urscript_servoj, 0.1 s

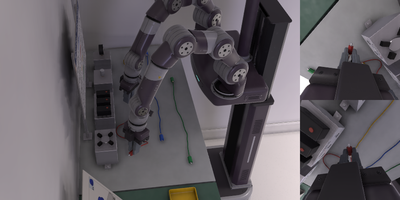R joints -33 31 36 77 -14 31 86, 453 37 73, 15 -5 -99, -64 -77 -6, 15. L joints 19 30 28 95 -5 18 24, 456 328 72, 14 7 -99, 62 -79 3, 14. Torso joints 767. Base. Camera 508 1293 1254, -9 -72 -69, -99 13 -1
servoj([-0.5835, 0.5472, 0.6321, 1.3403, -0.2527, 0.5352, 1.4925]) # right
rq_move(213) # right
servoj([0.3237, 0.5277, 0.4883, 1.6661, -0.0814, 0.3070, 0.4184]) # left
rq_move(218) # left
set_torso([0.767])
set_base([0.000, 0.000, 0.0000])

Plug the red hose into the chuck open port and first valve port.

servoj([-0.6296, 0.5734, 0.6025, 1.3270, -0.1929, 0.5217, 1.2363]) # right
rq_move(255) # right
servoj([0.2987, 0.4908, 0.5046, 1.7150, 0.0839, 0.2801, 0.0461]) # left
rq_move(255) # left
set_base([0.000, 0.000, 0.0003])
